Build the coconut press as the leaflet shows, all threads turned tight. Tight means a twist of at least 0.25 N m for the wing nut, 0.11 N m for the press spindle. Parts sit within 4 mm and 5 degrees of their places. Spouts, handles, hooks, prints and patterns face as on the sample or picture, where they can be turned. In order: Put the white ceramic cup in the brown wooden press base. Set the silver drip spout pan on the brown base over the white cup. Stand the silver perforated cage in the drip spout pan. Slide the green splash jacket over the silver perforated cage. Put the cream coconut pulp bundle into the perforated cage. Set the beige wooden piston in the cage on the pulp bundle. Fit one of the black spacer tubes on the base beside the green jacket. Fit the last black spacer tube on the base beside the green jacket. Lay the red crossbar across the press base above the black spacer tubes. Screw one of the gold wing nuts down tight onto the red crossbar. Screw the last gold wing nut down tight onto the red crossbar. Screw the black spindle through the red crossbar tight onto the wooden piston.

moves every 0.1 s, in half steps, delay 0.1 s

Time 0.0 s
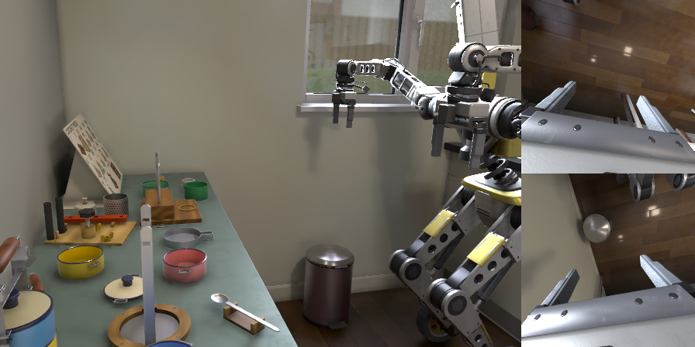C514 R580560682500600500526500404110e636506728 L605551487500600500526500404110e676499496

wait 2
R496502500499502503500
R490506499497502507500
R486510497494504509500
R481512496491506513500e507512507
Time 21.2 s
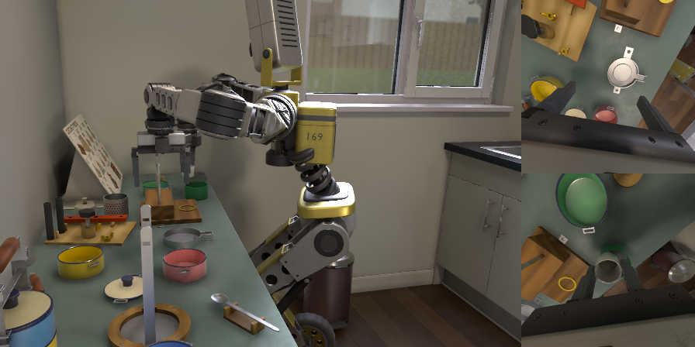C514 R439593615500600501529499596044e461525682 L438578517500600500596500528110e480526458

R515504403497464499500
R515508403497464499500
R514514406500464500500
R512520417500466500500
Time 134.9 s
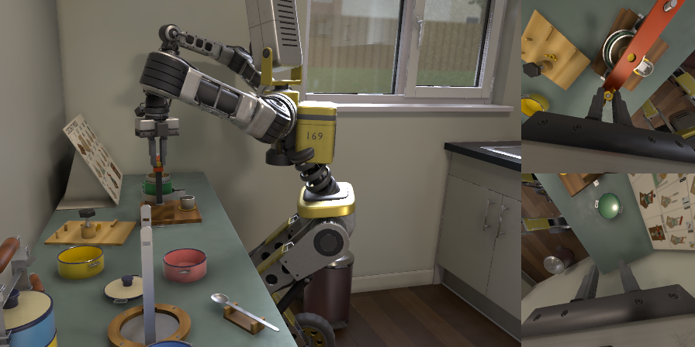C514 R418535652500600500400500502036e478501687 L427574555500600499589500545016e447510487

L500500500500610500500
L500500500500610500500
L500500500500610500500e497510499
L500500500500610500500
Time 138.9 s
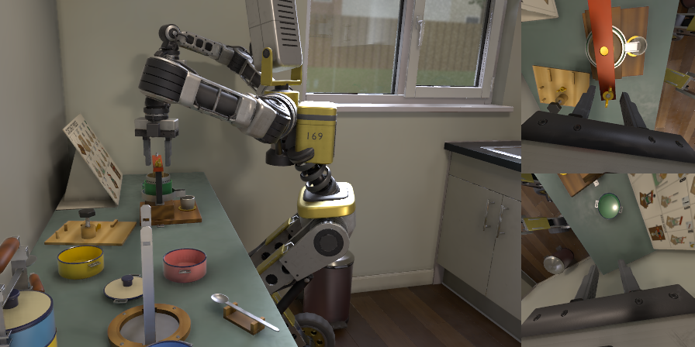C514 R418535652500600500400500502036e478501687 L427574555500600500600500494045e447512486

L500500500500392500500
L500500500500390500500
L500500500500390500500
L500500500500392500500e507480507
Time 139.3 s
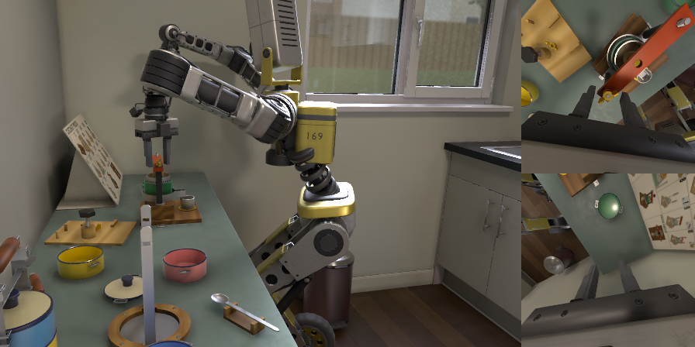C514 R418535652500600500400500502036e478501687 L427574555500600500565500576045e448508487

L500498500500392500500
L500500500500390500500
L500500500500390500500
L500500500500392500500e507476512
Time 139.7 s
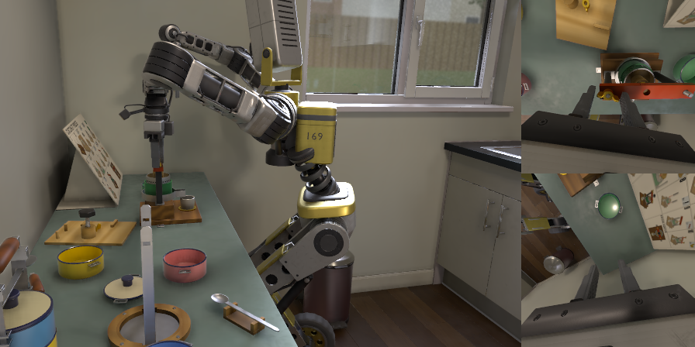C514 R418535652500600500400500502036e478501687 L427574555500600500488500599045e450504488

L500500500500392500500
L500500500498390501500
L500500500500390500500
L500500500500392500500e510474512
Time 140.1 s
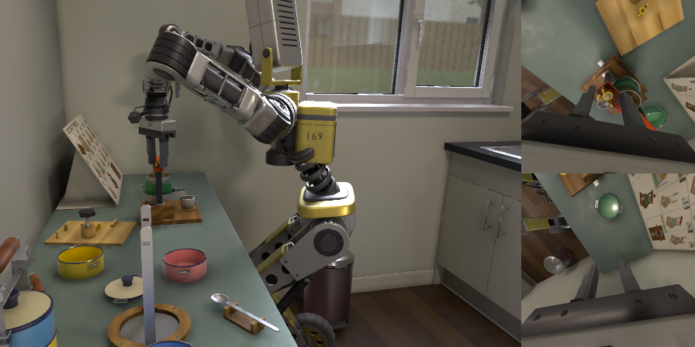C514 R418535652500600500400500502036e478501687 L427574555500600500419500559045e451500490

L500500500500396500500
L501500502500416500500
L503500501499438498500e522450536
L500500500500460500500e530438545
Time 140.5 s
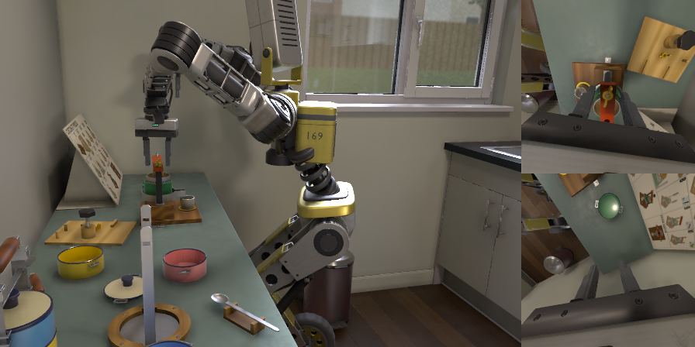C514 R418535652500600500400500502036e478501687 L427574555500600500400500495045e453495493

hold
hold
L500500500500500500464
hold
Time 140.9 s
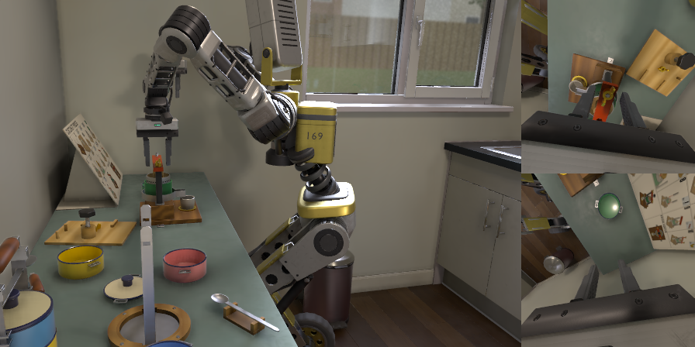C514 R418535652500600500400500502036e478501687 L427575555500600500404500471045e457487498

hold
hold
L500500500500502500500
L500500500500520500500
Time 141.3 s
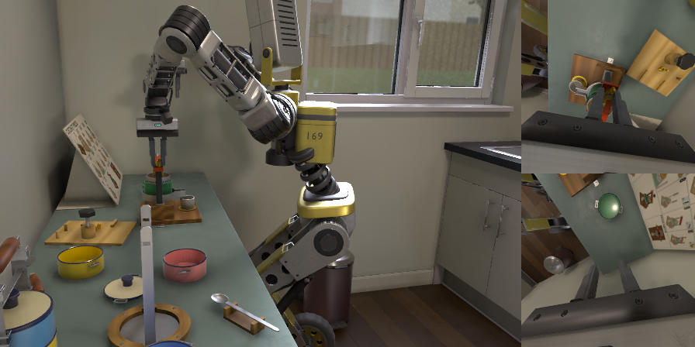C514 R418535652500600500400500502036e478501687 L427574555500600500404500471016e457487498

L500500500500546500500
L500500500500572500500
L500500500499592498500e477546467
L500500500499602498500e471562462
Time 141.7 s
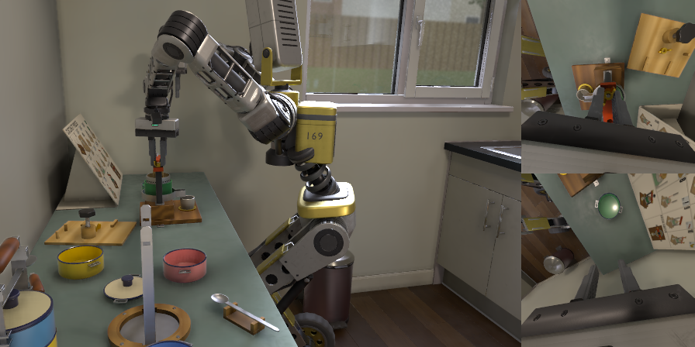C514 R418535652500600500400500502036e478501687 L428574555500600500401500512016e456489496

L499500498502604499500
L499500498502604499500
L499500498500606500500
L499500498500606500500
